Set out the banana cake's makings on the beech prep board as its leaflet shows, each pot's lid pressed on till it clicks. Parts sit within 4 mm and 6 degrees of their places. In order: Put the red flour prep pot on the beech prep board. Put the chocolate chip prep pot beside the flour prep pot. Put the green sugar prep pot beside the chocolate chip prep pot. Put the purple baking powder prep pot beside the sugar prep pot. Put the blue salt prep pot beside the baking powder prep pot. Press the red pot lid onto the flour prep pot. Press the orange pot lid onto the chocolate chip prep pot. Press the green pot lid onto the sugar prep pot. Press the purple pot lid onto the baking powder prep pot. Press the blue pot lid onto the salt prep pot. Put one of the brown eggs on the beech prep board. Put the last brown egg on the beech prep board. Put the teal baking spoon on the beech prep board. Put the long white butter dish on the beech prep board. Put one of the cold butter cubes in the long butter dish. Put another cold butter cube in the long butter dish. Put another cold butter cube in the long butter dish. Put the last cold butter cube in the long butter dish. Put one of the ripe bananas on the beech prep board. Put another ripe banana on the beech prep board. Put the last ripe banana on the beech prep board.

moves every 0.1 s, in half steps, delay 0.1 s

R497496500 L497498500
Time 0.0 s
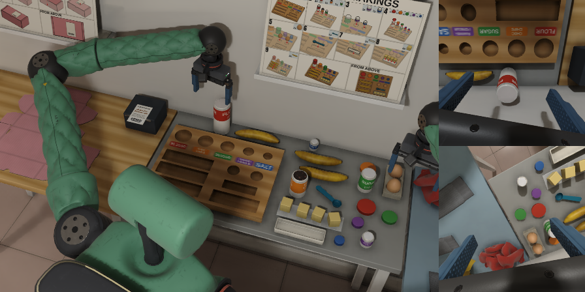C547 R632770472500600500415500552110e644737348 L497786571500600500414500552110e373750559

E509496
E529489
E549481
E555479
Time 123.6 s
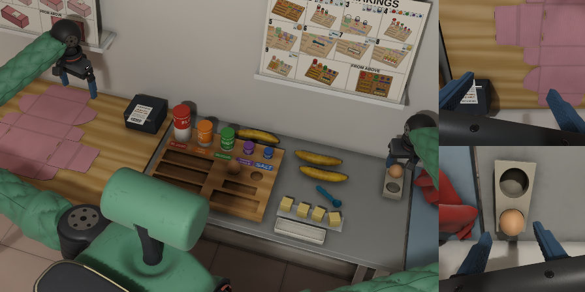C547 R650824531501598520400501503063e652758394 L391782573500600500414500552110e300781504

R500536504e500512522
R499526503
R500514500
R501506497
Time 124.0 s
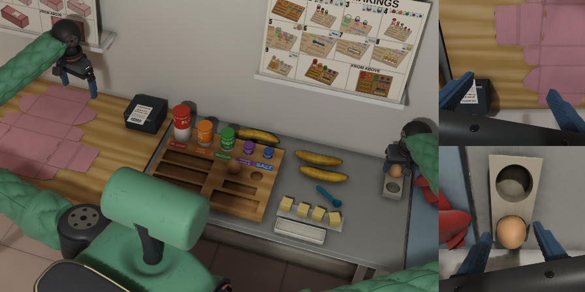C547 R650832533501598521400500503063e652760396 L391782573500600500414500552110e300781504

hold
R501498497500500500478
hold
hold
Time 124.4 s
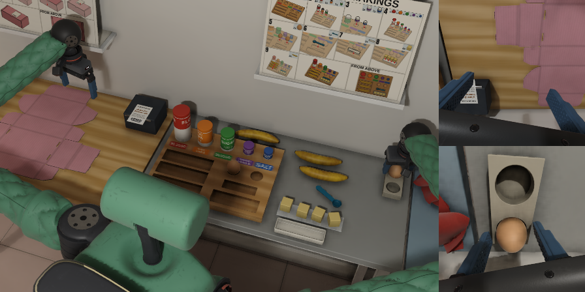C547 R650833533501598521400501503063e652761396 L391782573500600500414500552110e300781504

hold
R501496497500500500496
hold
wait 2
R501488497
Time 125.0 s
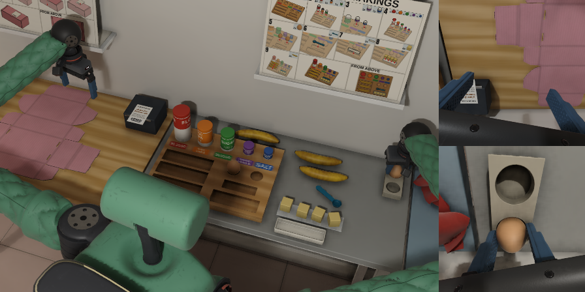C547 R650833533501598520400501503043e652761396 L391782573500600500414500552110e300781504

R501476497
R498462496
R497454495501500502500
R489460486504500505500
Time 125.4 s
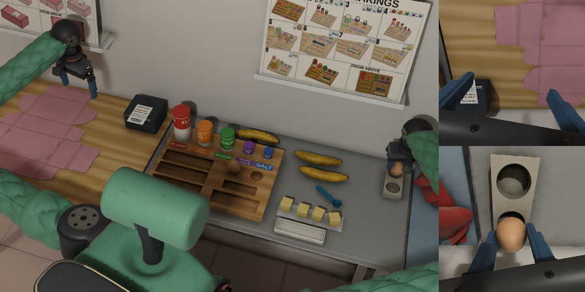C547 R650828533501598520400501503043e652759395 L391782573500600500414500552110e300781504

R476474474509500509500e504500471
R456488464511500513500e506506457
R435494458513498514500e508518452
R416498465511498513500e506516466
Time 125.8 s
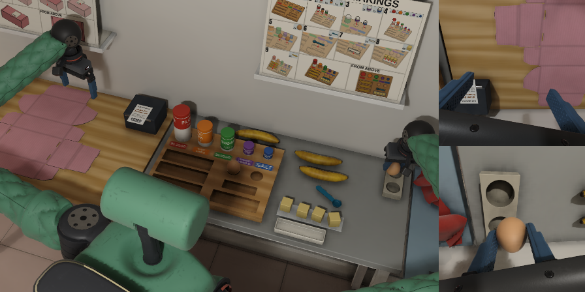C547 R642823527494596527400493503043e653759387 L391782573500600500414500552110e300781504

R406498474506500508500e502504486
R396496488e497490512
R393494498497500499500e493480537
R392492506494500496500e489472556
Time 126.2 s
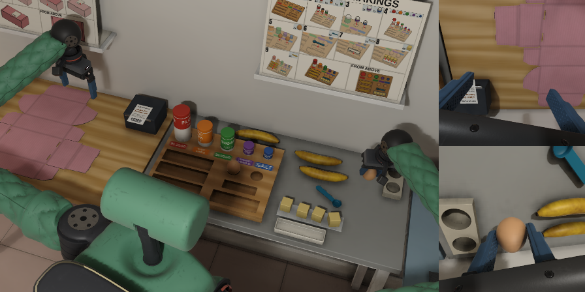C547 R621823522490595531401489502043e654759382 L391782573500600500414500552110e300781504

R391492508493502495500
R393492507495502494500
R394494507496500495500e484474568
R391494504496500497500e478466573
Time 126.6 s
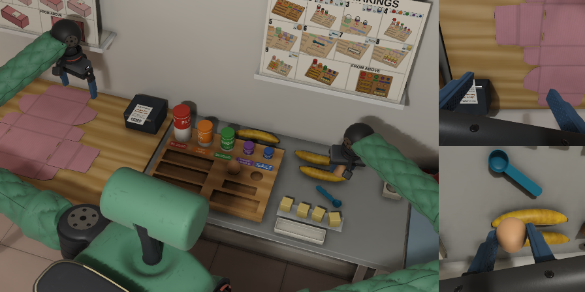C547 R597822524495596526400494504043e651753393 L391782573500600500414500552110e300781504

R394496502496500497500
R392496501498500496500
R392498501499502498500e469476579
R392496501497502499500e466472581
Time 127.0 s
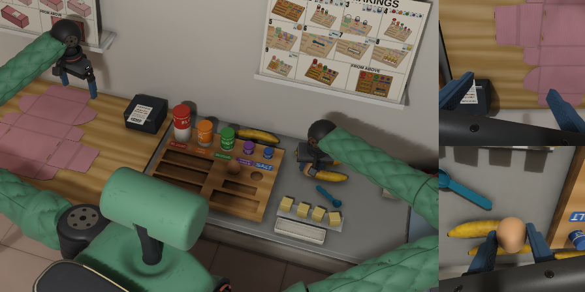C547 R573822525498597524400497504043e646746407 L391782573500600500414500552110e300781504

R394496502497500499500e460472584
R393498505496500497500
R398502505496500497500
R411506503
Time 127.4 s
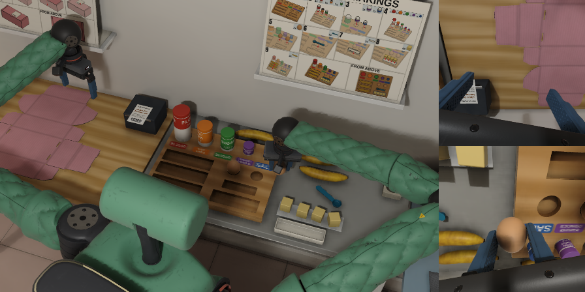C547 R550822526500598522400499505043e637739425 L391782573500600500414500552110e300781504

R428510502499500498500e460490568
R452512501e469492551
R475510499
R489506496
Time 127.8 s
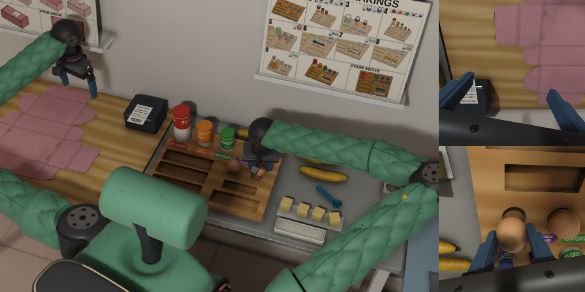C547 R536825527502598521400501505043e629736438 L391782573500600500414500552110e300781504

hold
R501496497500500500500
R501496497
hold
R499502498
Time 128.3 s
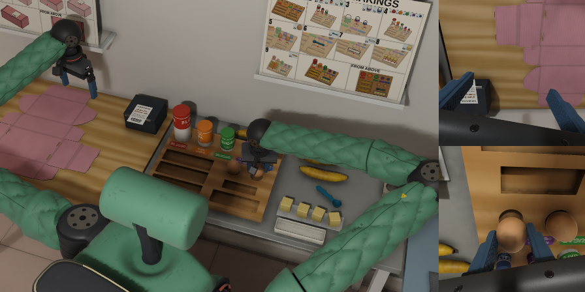C547 R535825527501598521400500505043e628736439 L391782573500600500414500552110e300781504

R501506497
R501512497498500501500
R501516497
R501514497
